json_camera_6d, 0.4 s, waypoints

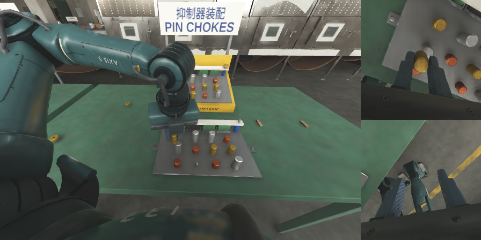R 425 78 162, 0 77 64, 77 41 -50, 50. L -20 47 359, -4 63 77, 98 -12 15, 21. Base. Head 23 40. Camera 1217, 0 -77 -64
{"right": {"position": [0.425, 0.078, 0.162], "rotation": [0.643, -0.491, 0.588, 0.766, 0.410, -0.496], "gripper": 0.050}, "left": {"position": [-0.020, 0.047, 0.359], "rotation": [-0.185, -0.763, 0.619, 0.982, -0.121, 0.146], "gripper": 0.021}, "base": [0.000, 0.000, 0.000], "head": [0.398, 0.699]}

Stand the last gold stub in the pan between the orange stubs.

{"right": {"position": [0.425, 0.078, 0.163], "rotation": [0.642, -0.492, 0.588, 0.767, 0.409, -0.495], "gripper": 0.050}, "left": {"position": [0.045, 0.092, 0.344], "rotation": [-0.214, -0.756, 0.619, 0.976, -0.141, 0.166], "gripper": 0.000}, "base": [0.000, 0.000, 0.000], "head": [0.397, 0.699]}
